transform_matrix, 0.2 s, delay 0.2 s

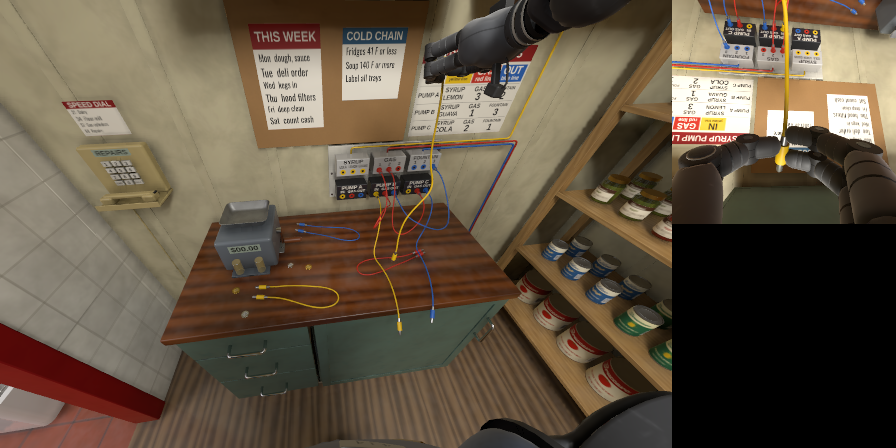R 690 -326 1535, 91 8 -41, -6 100 4, 4, tips 0 -15 159, 15 10 160, -15 12 161. Base. Camera 138 -19 1603, 75 -10 -65, -13 -99 0
matrix: -0.412 -0.064 0.909 0.690 0.011 0.997 0.075 -0.326 -0.911 0.041 -0.410 1.535; gripper: 0.004; thumb: 0.000 -0.015 0.159; index: 0.015 0.010 0.160; middle: -0.015 0.012 0.161
base: 0.000 0.000 0.000

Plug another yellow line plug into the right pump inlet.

matrix: -0.487 -0.057 0.872 0.679 0.009 0.997 0.070 -0.409 -0.874 0.043 -0.485 1.532; gripper: 0.000; thumb: 0.000 0.002 0.148; index: 0.015 -0.003 0.152; middle: -0.015 -0.004 0.152
